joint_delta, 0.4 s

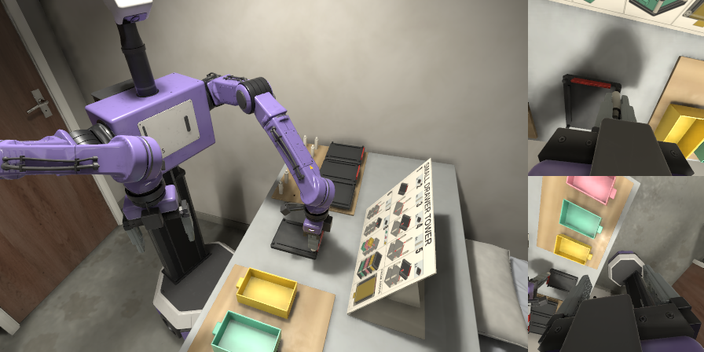R joints 145 51 47 104 88 106 -140, 474 -267 327, 0 0 -100, -57 -82 0, 94. L joints 111 -14 6 57 16 -63 52, 618 98 71, 0 0 -100, 33 -94 0, 16. Torso joints 768. Base. Camera 941 -434 821, -55 57 -62, 75 65 -7

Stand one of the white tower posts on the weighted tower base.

R500502500501500499503500 L482499498479496501503484 B500500500
